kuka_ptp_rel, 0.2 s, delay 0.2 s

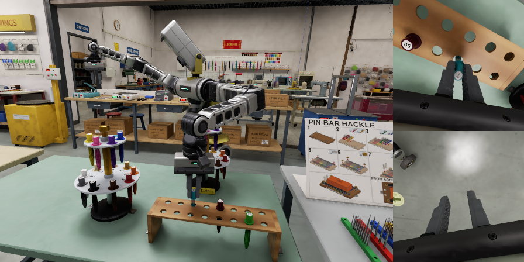R joints 131 47 -122 47 -70 108 112, 490 -469 419, 0 0 -100, 89 -45 0, 29. L joints 89 78 -100 71 -87 79 -127, 410 566 139, 0 0 -100, 87 -50 0, 13. Torso joints 409. Base. Camera 712 1029 477, -53 -80 -26, -84 55 2

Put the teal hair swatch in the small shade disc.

R: PTP_REL {A1 0.03, A2 -0.15, A3 0.01, A4 -0.26, A5 0.01, A6 0.14, A7 -0.11}
L: PTP_REL {A1 6.48, A2 -1.15, A3 1.41, A4 2.06, A5 -0.67, A6 7.78, A7 3.19}
L: GRIP(12.3)
SET_torso({t1 -1.1})
